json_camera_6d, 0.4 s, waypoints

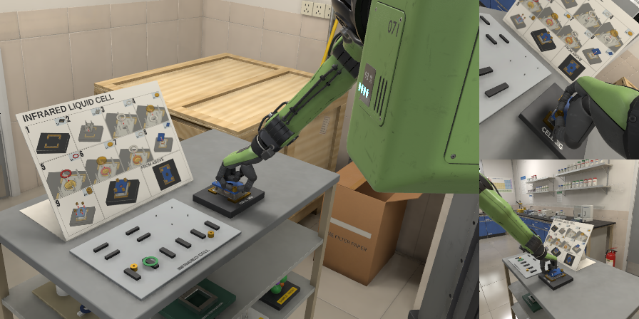R -12 83 1267, -7 90 43, -91 -23 35, 2, tips 15 34 106, 21 59 109, 7 44 69, -10 42 62. Base. Camera 658, 7 -90 -42
{"arm": {"position": [-0.012, 0.083, 1.267], "rotation": [-0.413, 0.364, -0.835, -0.908, -0.234, 0.347], "gripper": 0.002, "thumb": [0.015, 0.034, 0.106], "index": [0.021, 0.059, 0.109], "middle": [0.007, 0.044, 0.069], "ring": [-0.010, 0.042, 0.062]}, "base": [0.000, 0.000, 0.000]}

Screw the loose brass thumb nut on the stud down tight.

{"arm": {"position": [-0.012, 0.084, 1.267], "rotation": [-0.413, 0.364, -0.835, -0.908, -0.232, 0.348], "gripper": 0.005, "thumb": [0.020, 0.032, 0.105], "index": [0.018, 0.062, 0.108], "middle": [0.007, 0.044, 0.069], "ring": [-0.010, 0.042, 0.062]}, "base": [0.000, 0.000, 0.000]}
